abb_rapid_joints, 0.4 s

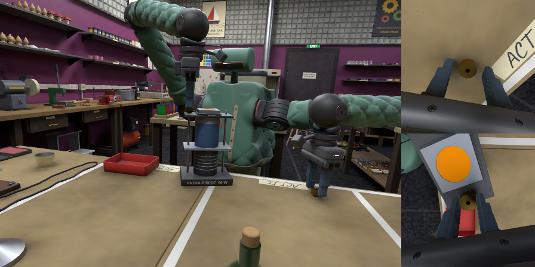R joints 141 11 -123 97 -40 73 124, 680 102 231, 0 0 -100, 89 46 0, 25. L joints 129 78 -123 124 99 -90 -12, 589 453 25, 0 0 -100, -82 -57 0, 44. Torso joints 460. Base. Camera 1277 449 280, -87 -45 -19, -47 88 4
T_ROB_R: MoveAbsJ [141.3,11.5,-122.7,96.8,-40.2,72.5,124.5], vmax, fine, tool0;
T_ROB_R: g_MoveTo 24.6;
T_ROB_L: MoveAbsJ [128.8,78.2,-123.0,123.9,98.6,-89.9,-11.9], vmax, fine, tool0;
T_ROB_L: g_MoveTo 44.4;
Set_torso [460.1];
Set_base [0.0,0.0,0.0];

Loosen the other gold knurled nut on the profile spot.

T_ROB_R: MoveAbsJ [133.0,15.7,-111.9,96.8,-50.0,79.4,78.2], vmax, fine, tool0;
T_ROB_R: g_MoveTo 19.6;
T_ROB_L: MoveAbsJ [128.8,78.3,-123.0,123.9,98.6,-90.0,-11.9], vmax, fine, tool0;
